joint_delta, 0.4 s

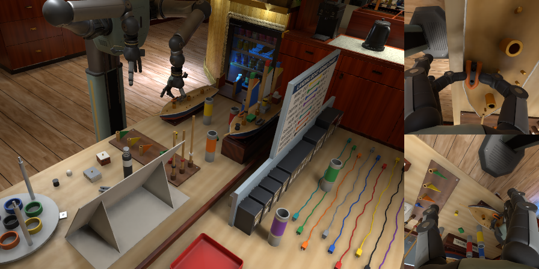R joints 131 57 -105 145 -84 29 53, 339 -239 1092, 0 0 -100, -54 84 0, 126, tips 0 -75 145, 23 74 147, 0 74 147, -23 74 147. L joints 102 5 -114 102 -65 8 0, 435 -20 902, -3 2 -100, 99 -11 -3, 19, tips 0 21 129, 23 -78 145, 0 -16 131, -23 -82 144. Torso joints 756. Base. Camera 1283 -1258 1726, -39 72 -57, 85 52 7

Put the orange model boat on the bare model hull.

Ri500500500m500500500r500500500 L497501498500502496499485t500498498i500500500m500506497r500500500 B500500500
